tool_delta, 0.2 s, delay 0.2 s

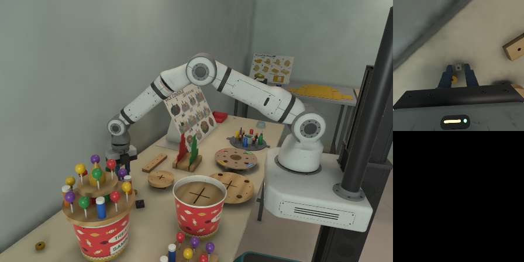R -272 616 965, 0 100 0, 82 0 57, 26. Base. Camera 642, 1 39 92, 100 -4 0

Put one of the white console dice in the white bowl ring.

R500500507500500500474 B500500500
